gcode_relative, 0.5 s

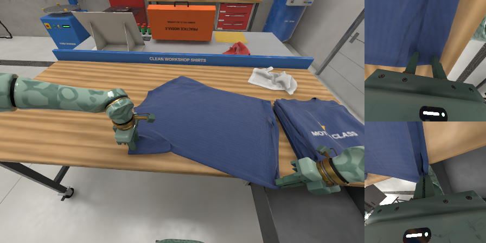R 336 -311 844, 6 47 -88, -25 -85 -46, 3. L 466 207 842, 1 0 -100, -100 1 -1, 34. Base. Head 3 49. Camera 160 4 1332, 66 3 -75, 5 -100 0

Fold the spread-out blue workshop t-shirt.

T1 G91 G1 X0.0 Y0.0 Z0.0 A0.0 B0.0 C0.0 S0.0
T2 G91 G1 X0.0 Y-0.1 Z-7.0
